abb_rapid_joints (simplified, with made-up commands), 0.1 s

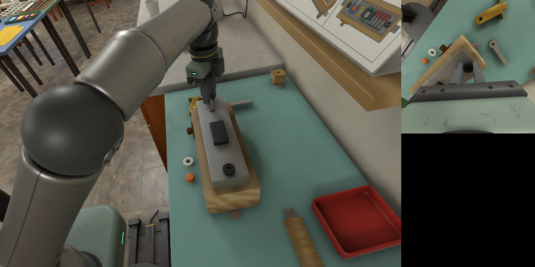R joints 1 38 67 79 -35 85 -80, 466 345 135, 0 0 -100, 60 80 0, 22. Torso joints 410. Camera 423 -174 524, 0 70 -71, 98 -13 -13
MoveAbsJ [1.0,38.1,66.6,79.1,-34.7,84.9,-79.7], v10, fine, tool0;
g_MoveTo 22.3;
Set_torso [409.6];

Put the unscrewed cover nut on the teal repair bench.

MoveAbsJ [2.8,41.0,72.1,79.1,-38.9,86.9,-105.4], v300, fine, tool0;
g_MoveTo 13.9;
